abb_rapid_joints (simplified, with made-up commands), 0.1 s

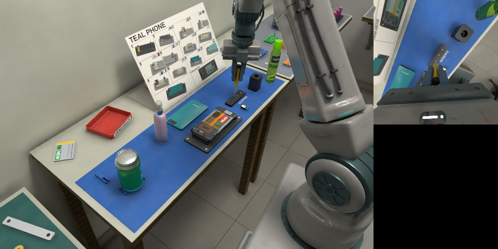R joints 19 34 -33 101 24 52 -3, 432 -349 836, 0 1 -100, -86 -50 -1, 14. Torso joints 404. Base. Camera 120 431 1359, 41 -62 -67, -84 -55 0
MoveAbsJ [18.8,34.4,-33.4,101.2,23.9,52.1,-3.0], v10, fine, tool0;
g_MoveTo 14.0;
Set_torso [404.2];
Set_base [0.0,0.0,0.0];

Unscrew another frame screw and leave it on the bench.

MoveAbsJ [18.9,34.6,-33.1,101.7,24.2,51.3,-3.2], v30, fine, tool0;
g_MoveTo 0.0;
Set_base [0.1,0.0,0.0];
